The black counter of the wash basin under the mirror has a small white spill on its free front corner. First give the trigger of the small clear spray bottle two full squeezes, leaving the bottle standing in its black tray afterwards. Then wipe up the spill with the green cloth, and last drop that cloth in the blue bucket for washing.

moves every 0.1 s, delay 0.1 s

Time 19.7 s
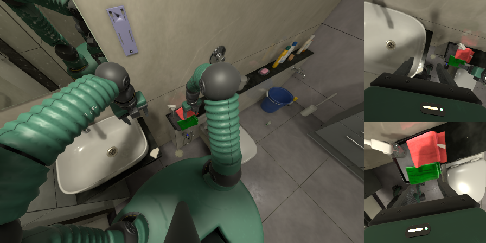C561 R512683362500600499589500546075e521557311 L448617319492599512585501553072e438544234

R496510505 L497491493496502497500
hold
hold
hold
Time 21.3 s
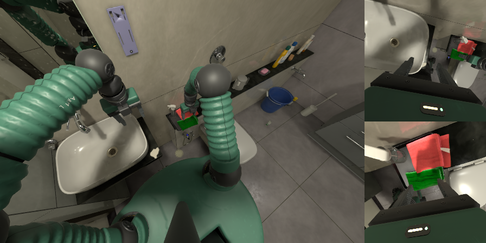C561 R511688364500600500589500546075e520560315 L447614317496600507586500551072e435545235

R499530500500498500500
R499529500500498500500
R500524500
R500518499501499500500
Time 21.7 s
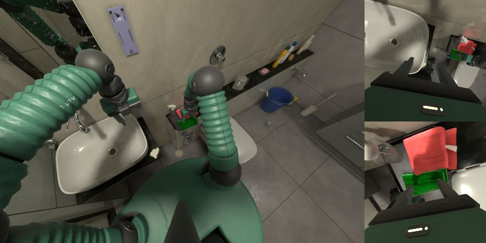C561 R511700364500600500587500549075e518568322 L447614317496600507586500551072e435544234

R500514499
R500511499
R500510499500500500490
R500505500500500500490
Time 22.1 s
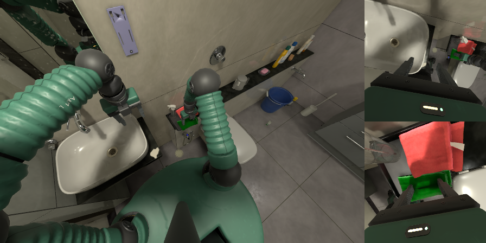C561 R511707364500600500587500549075e518572325 L447614317496600507586500551072e435544235

R500501499500501500490
R500501499500502500490
R500501499500502500490
R500500499500501500490
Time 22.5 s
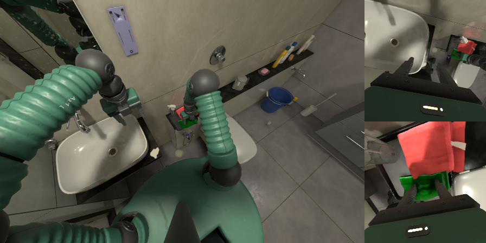C561 R511708365500600500588500548053e518572325 L447614317496600507586500551072e435545235

R500500498500501500490
R500500498500502500490
R501500498500502500490
R501500499500501500490
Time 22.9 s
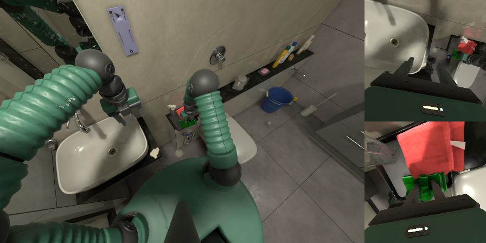C561 R511708364500600501589500546033e518572325 L447614317496600507586500551072e435545235

R501500499500500500490
R500501499500500500490
R500501499500500500490
R500500498499500500491
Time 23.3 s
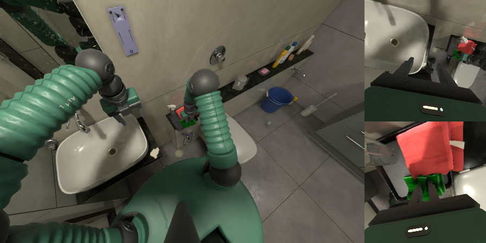C561 R511708365500600501589500546016e518572325 L447614317496600507586500551072e435545235

R500500498499500500492
R501501499500500500493
R501501499500500500494
R500500498500500500494
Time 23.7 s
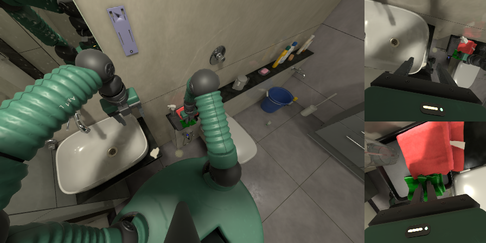C561 R511708365500600500589500546012e518572325 L447614317496600507586500551072e435545235

hold
hold
hold
hold
